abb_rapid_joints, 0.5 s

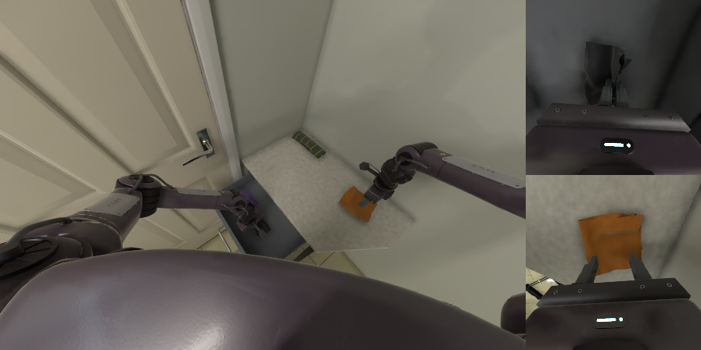R joints 76 54 -106 78 -62 -2 60, 495 -365 862, 0 0 -100, 81 -59 0, 57. L joints 45 28 -102 77 -37 -29 -8, 370 92 684, 10 -10 -99, -70 70 -14, 5. Torso joints 833. Base. Head 9 57. Camera 125 9 1530, 53 8 -84, 15 -99 0
T_ROB_R: MoveAbsJ [76.3,54.1,-106.0,77.7,-61.5,-2.5,60.2], vmax, fine, tool0;
T_ROB_R: g_MoveTo 57.3;
T_ROB_L: MoveAbsJ [45.2,27.6,-102.3,76.9,-36.6,-29.4,-8.3], vmax, fine, tool0;
T_ROB_L: g_MoveTo 4.8;
Set_torso [832.9];
Set_base [0.0,0.0,0.0];
Set_head [8.7,57.2];

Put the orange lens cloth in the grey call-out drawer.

T_ROB_L: MoveAbsJ [45.6,29.3,-102.0,79.9,-37.7,-30.5,-7.5], vmax, fine, tool0;
T_ROB_L: g_MoveTo 34.4;
